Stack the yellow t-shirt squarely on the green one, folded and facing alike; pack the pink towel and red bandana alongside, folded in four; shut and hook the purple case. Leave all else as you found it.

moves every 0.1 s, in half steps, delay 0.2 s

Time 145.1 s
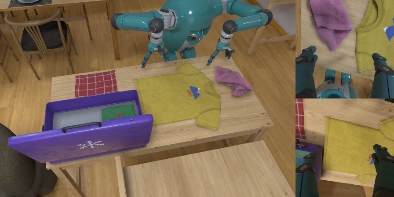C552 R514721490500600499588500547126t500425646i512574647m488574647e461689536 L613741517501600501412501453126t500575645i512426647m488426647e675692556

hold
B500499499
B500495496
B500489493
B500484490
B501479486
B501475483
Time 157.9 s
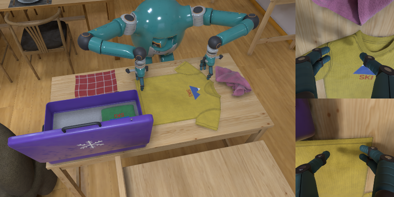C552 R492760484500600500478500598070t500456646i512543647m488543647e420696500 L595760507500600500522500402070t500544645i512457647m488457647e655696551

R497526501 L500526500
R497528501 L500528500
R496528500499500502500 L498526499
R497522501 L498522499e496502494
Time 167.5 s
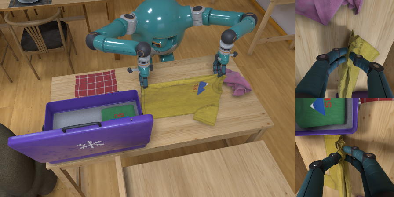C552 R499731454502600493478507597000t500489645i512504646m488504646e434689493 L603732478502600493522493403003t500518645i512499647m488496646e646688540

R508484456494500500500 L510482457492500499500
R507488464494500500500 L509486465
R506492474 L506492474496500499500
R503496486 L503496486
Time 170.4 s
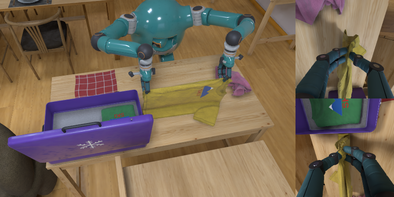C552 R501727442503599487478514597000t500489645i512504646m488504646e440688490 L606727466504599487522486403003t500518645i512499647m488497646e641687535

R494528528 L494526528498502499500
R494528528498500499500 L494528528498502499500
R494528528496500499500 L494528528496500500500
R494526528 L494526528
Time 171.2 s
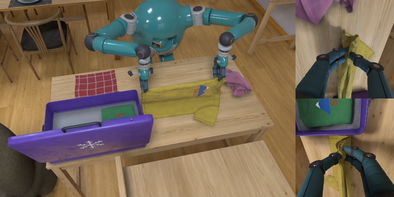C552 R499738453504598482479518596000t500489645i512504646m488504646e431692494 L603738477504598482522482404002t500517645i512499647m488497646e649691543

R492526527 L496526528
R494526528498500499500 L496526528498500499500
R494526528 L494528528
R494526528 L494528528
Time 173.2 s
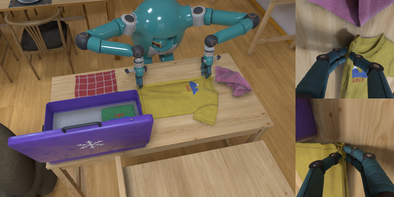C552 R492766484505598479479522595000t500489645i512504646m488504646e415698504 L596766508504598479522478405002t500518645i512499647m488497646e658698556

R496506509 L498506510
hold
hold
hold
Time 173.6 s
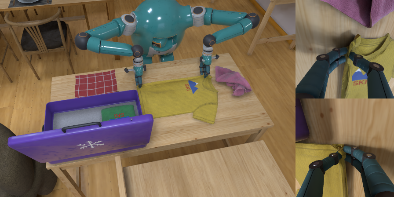C552 R491768488505598479479521595000t500489645i512504646m488504646e414699504 L595768511504598479521478405002t500518645i512499647m488497646e658698557

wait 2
Rt500528483i500478487m500480488 L500500500503500499500t500470483i500522486m500520488
R501500503504500501500t500510494i500497497m500499497 L499498502504500500500t500487494i500502496m500501497
R500500506507498503500t500482501i500525501m500525501 L499498504506500500500t500513500i500474501m500475502
R499498508507498503500t500468501i500536501m500532502 L497498507507500503500t500526500i500460500m500468501
R498498510507500503500t500463501i500537500m500533501 L496496509509500504500t500531501i500460500m500468501
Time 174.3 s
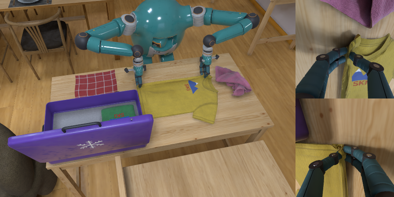C552 R491768488505598480479520596000t500489645i512505646m488504646e414699504 L595768512505598481522480404003t500517645i512498647m488496646e658698556

R498496510508500501500t500478500i500522499m500523499 L498496510510500502500t500519500i500476499m500476499
R498498512510500502500t500492500i500509499m500512499 L498498510508500501500t500507500m500487499
R498498512509500504500t500499500 L496498511508500501500i500498500
R498498512507500503500t500501500 L496498511510500502500t500499500m500499500
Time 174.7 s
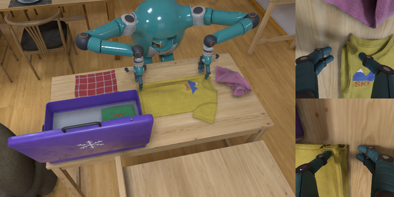C552 R490767490503599486478514596066t500456645i512541647m488538647e415699504 L594767514503599487522487403066t500544645i512459647m488463647e658698556

R498498512508500501500 L498498512510500502500
R498498512508500501500t500501500 L498498512507500503500
R498500512508500501500 L498498512507500503500
R498500512508500501500 L497500514508500501500
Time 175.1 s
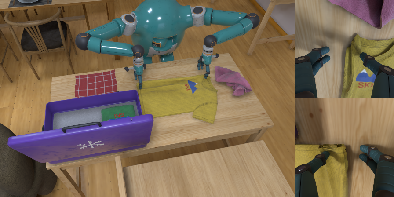C552 R490767493501600492477508597070t500455646i512543647m488543647e415699503 L594767516502600494522493403070t500545645i512457647m488457647e657698555

R498500512507500503500 L497500514508500501500
R498498512507500503500 L498500512506500500500
R497498514507500503500 L498498512506500502500
R497498514506500500500 L497498514506502502500
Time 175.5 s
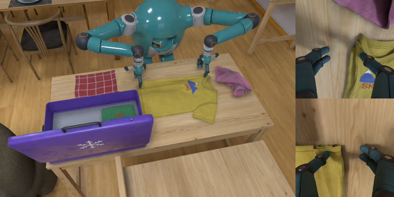C552 R489767495500600498477502597070t500456646i512543647m488543647e415699503 L593766519500600499522499403070t500544645i512457647m488457647e657698555

R498500512506500500500e497492503 L498500512506500502500
R498500510 L498500510506500500500
R499498508504500501500 L499500508
L499500504502500501500
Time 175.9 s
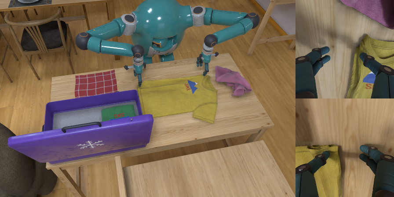C552 R488767498499600503477497597070t500456646i512543647m488543647e415698504 L592766522499600503522503402070t500544645i512457647m488457647e657698556

hold
hold
R499486497 L501486498
R500468496 L500468496
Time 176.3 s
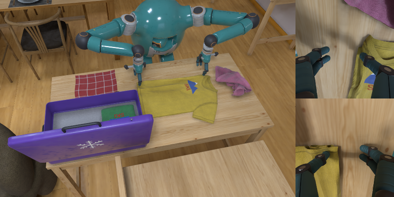C552 R488766500498600505477495597070t500456646i512543647m488543647e415698503 L592766523499600505522506403070t500544645i512457647m488457647e657698555

R503450486498502499500 L499450487498500499500
R505442476 L500442477
R509448460498500499500 L506448462496500499500e492478493
R514458447496500499500 L512458447e490480488
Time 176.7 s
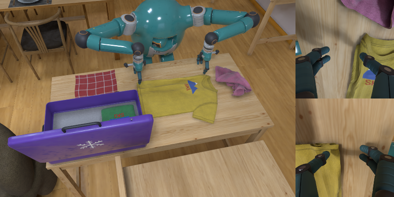C552 R488760498499600504478495597070t500456646i512543647m488543647e415696504 L592760522499600505522505403070t500544645i512457647m488457647e657695556

R517468438496500499500 L515468437496500499500e491490484
R517476434496500499500 L516474435496500500500
R517486434496500500500 L517484434496500500500
R516492431496500500500 L517492432496500499500
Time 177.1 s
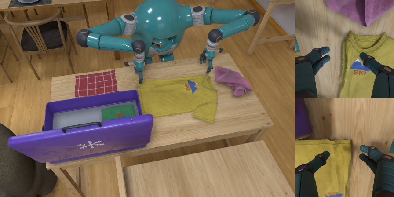C552 R491751488500600502478498598070t500456646i512543647m488543647e418693502 L594751511500600503522503403070t500544645i512457647m488457647e655692553

R516498431e528502478 L516498429
R516502431e530504477 L516500429
R516504429e533508476 L516502429
R516506431e532508478 L516506431
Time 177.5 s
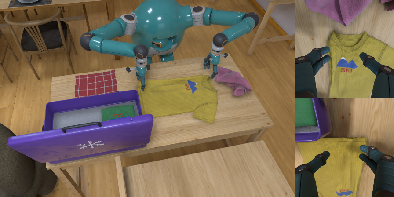C552 R494748473500600500478499598070t500456646i512543647m488543647e424694497 L598748496500600501522501402070t500544645i512457647m488457647e652693547

R516508431 L516510431
R515506433 L515508433
R512510447 L512508447
R509508460 L509506460
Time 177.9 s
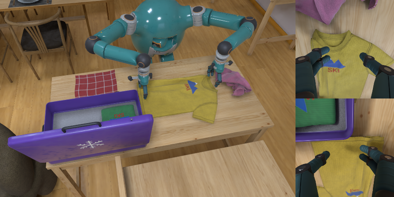C552 R498749458500600500478500598070t500456646i512543647m488543647e432696492 L602749481500600501522501402070t500544645i512457647m488457647e647695539

R504504478 L506504479
hold
hold
hold
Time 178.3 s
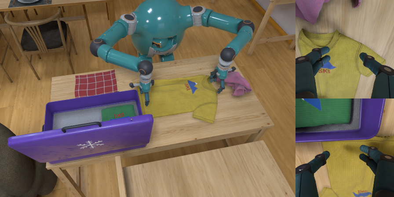C552 R500751449500600500478500598070t500456646i512543647m488543647e438698489 L604751472500600501522501402070t500544645i512457647m488457647e644697534

R499508502t500504500i500496500m500496500 L500508500t500496500i500504500m500504500
R499518502t500505500i500495500m500495500 L498518499t500495500i500505500m500505500
R499528502t500505500i500495500m500495500 L498530499t500495500m500505500
R500536500t500505500i500495500m500495500 L499536497t500495500i500505500m500505500
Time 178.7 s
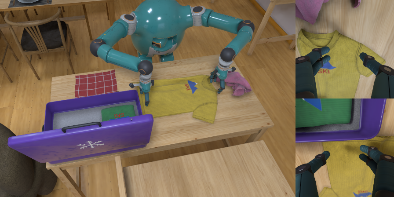C552 R500751449500600500478500598069t500456646i512543647m488542647e437698489 L604751472500600500522500402069t500544645i512457647m488458647e644697535

R500538500t500501500i500499500m500499500 L499540497t500499500i500501500m500501500
R499538502503500499500t500509499i500493499m500493499 L499542497502500501500t500491499i500507499m500507499
R501538503t500503500i500497500m500497500 L498540499t500497500i500503500m500502500
R499538502t500511498i500492499m500492499 L499540497t500491499i500508499m500508499
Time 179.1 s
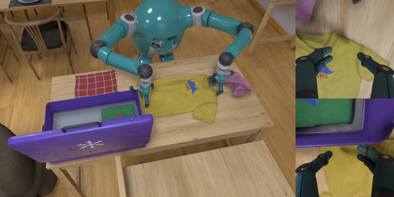C552 R500758449500600500478500598058t500462646i512537647m488537647e437701489 L604759472500600500522500402058t500538645i512463647m488463647e644700534

R499532502t500498500i500501500m500501500 L501532498t500502500i500500501m500499500e499508497
R500522500i500501500 L500522500i500499500e500500500
R500512500t500495501 L500510500
hold
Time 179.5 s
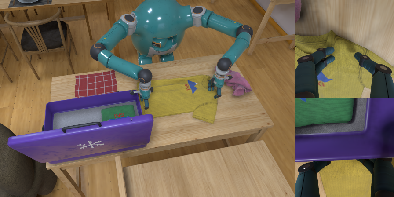C552 R500766449500600501478499598045t500469645i512532646m488531646e437705488 L603767472500600501522501402046t500532645i512468646m488469646e644704533

hold
L500500500
hold
R500502500 L500502500
R500506500 L500506500
R499508502 L500508500
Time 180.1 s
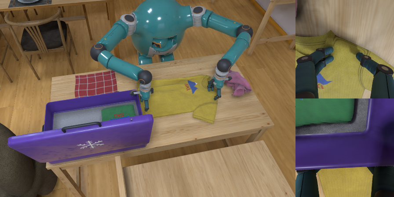C552 R500768449500600501478499598052t500464646i512534646m488534646e437705488 L603768472500600501522501402053t500535645i512466647m488466646e644704533

R500508500 L500506500
R500506500 L500506500
R500508500 L500506500
L500508500
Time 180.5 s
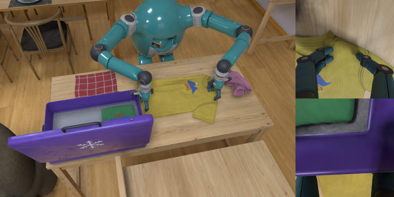C552 R500769449500600501478499598052t500465645i512534646m488534646e436706488 L603770472500600501522501402053t500535645i512466647m488466646e644704533

R499508502 L500508500
hold
hold
Ri500501501m500500501 Lt500500501m500500501
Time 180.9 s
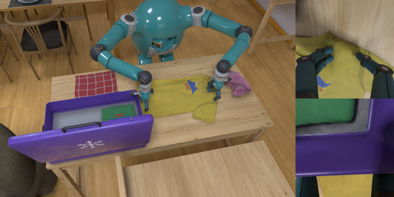C552 R500769449500600500478500598052t500465645i512534646m488535646e436706488 L603770472500600501522501402053t500536645i512466646m488466646e644705533

Li500499501
hold
R500510500 L500508500
Lm500499500
Ri500502500
Rt500504500i500496500m500496500 Lt500495499i500504500m500504500
Rt500505500i500495500m500495500 Lt500495500i500505500m500505500
R500508500 L500506500t500495500
Rt500505500i500495500m500495500 Lt500495500i500505500m500505500
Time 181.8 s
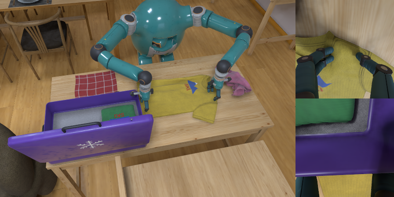C552 R500769449500600501478500598051t500465645i512533647m488534647e436706488 L603770472500600501522501402050t500534645i512467646m488467647e644705533

Rt500505500i500495500m500495500 Lt500495500i500505500m500505500
Rt500505500i500495500m500495500 Lt500495500m500505500
Rt500505500i500495500m500495500 Lt500495500i500504500m500505500
Rt500505500i500495500m500495500 L501508498t500495500i500504500m500505500
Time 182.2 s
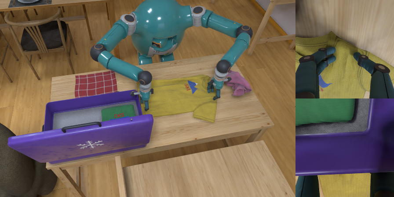C552 R500769449501600501478500598041t500470645i512528647m488529647e437706488 L603770472500600501522501402040t500529646i512472646m488472647e644705533

Rt500505500i500495500m500495500 Lt500495500i500504500m500505500
Rt500505500i500495500m500495500 Lt500495500i500504500m500505500
Rt500505500i500495500m500495500 Lt500495500i500504500m500505500
Rt500505500i500495500m500495500 L502506501t500495500i500504500m500505500
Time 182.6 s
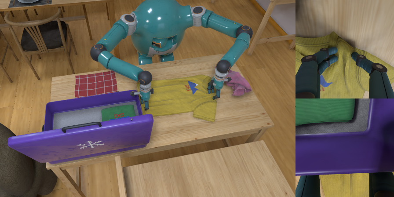C552 R500769449501600501478500598031t500475645i512523647m488524647e437706488 L603770472500600501522501402030t500523646i512475646m488476647e644705533

R497510501t500505500i500495500m500495500 Lt500495500i500504501m500505500
Rt500504500i500495500m500495500 Lt500495500i500504501m500505500
R497508501t500504500i500495500m500495500 L500508500t500495500i500504500m500505500
Rt500504500i500495500m500495500 Lt500495500i500505500m500505500
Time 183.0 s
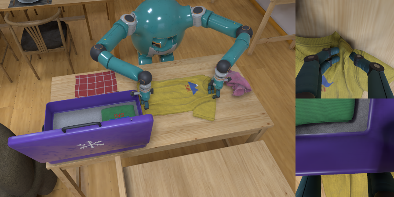C552 R500769450501600500478500598020t500480645i512517646m488518647e436706488 L603770472500600501522501402020t500518645i512480646m488481647e644705533

Rt500504500i500495500m500495500 Lt500495500i500505500m500505500
Rt500504500i500495500m500495500 Lt500495500m500505500
R498510499t500504500i500496500m500495500 L500506500t500495500i500504500m500505500
Rt500504500i500496500m500495500 Lt500495500i500504500m500505500
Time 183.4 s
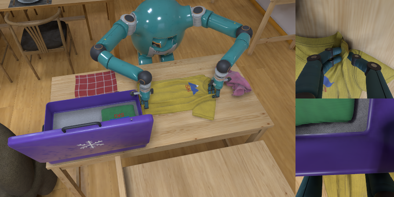C552 R500769450501600501478500598011t500485645i512512646m488513646e436706488 L603770472500600501522501402010t500512645i512485646m488486647e644705533

R500508500t500504500i500496500m500495500 Lt500495500i500504500m500505500
Rt500504500i500496500m500495500 Lt500495500i500504500m500506500
Rt500504500i500495500m500495500 L503508499t500499499i500505500m500506499
R498510499t500504500i500495500m500495500 Lt500500499i500505500m500502499
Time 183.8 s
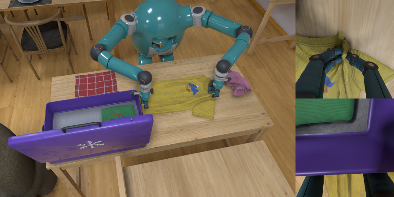C552 R500769450501600501478500598002t500488645i512508646m488508647e436706488 L603770472500600501522501402002t500508646i512489646m488489647e644705533

R498510499t500499500i500495500m500494500 L502508501i500506500
R498510499i500494499m500494499 Li500506499
R498510499t500508497i500494497m500494497 Li500506500
Rt500521490i500486492m500486492 Lt500493497i500505498m500506498
R499508497t500531482i500478487m500478487 Lt500481490i500514493m500515493
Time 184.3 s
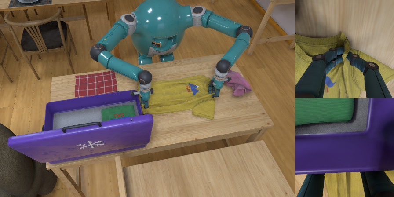C552 R500769450501600501478499598000t500487646i512504647m488504647e436706488 L603770472500600501522501402001t500510646i512493647m488490647e644705533

Rt500532480i500476486m500476486 Lt500470482i500522487m500523488
Ri500477486 L501506498t500469480i500524486m500525487
R497508501
Lm500524487
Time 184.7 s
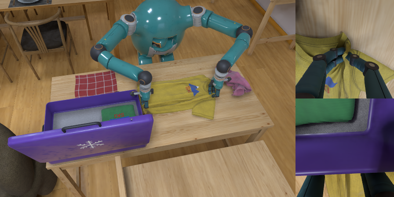C552 R500769449501600501478499598000t500491645i512504646m488503646e437706488 L603770472500600501522501402000t500509645i512494647m488491646e644705533

hold
R498510499 L500508500
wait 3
R497508501
hold
hold
R498510499 L503506499
hold
hold
R497508501
L500508500
